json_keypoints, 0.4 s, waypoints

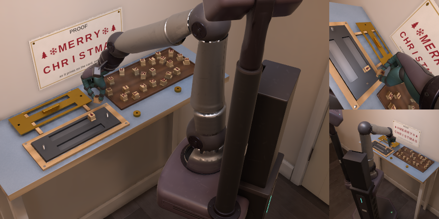R 465 -52 77, -10 0 -99, 99 2 -10, 6, tips 16 31 124, 17 59 126, 7 46 63, -10 43 56, -22 42 51. Base. Camera -205 874 1013, 31 -68 -66, -90 -43 2
{"arm": {"points": [477.4, -51.7, 196.7, 452.2, -52.4, 78.7, 477.8, -51.9, 76.0], "thumb": [15.9, 31.3, 124.4], "index": [17.0, 58.7, 125.6], "middle": [6.6, 45.5, 62.7], "ring": [-10.0, 43.0, 55.9], "little": [-22.0, 41.9, 51.1]}, "base": [0.0, 0.0, 0.000]}

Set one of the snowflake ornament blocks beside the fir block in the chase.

{"arm": {"points": [486.2, -0.9, 185.1, 463.4, 7.4, 67.1, 482.0, 0.4, 64.8], "thumb": [17.3, 47.9, 119.4], "index": [18.8, 43.1, 119.5], "middle": [6.6, 45.5, 62.6], "ring": [-10.1, 43.3, 55.7], "little": [-21.6, 42.0, 51.3]}, "base": [0.0, 0.1, 0.000]}
